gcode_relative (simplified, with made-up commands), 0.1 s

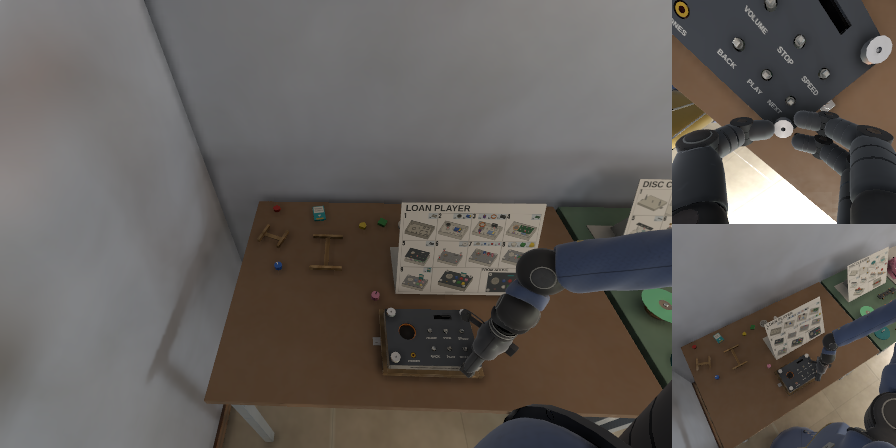R 353 -450 60, 1 1 -100, 49 -87 0, 21, tips 0 -23 159, 15 21 160, -15 21 160. Base. Camera 131 -28 924, 66 -15 -74, -23 -97 -1

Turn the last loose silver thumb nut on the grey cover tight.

G91 G1 X-0.1 Y0.1 Z-0.4 A0.0 B0.0 C-0.2 S16.6
M100 (thumb) 0.0 -2.0 -0.3
M100 (index) 0.0 -0.9 0.0
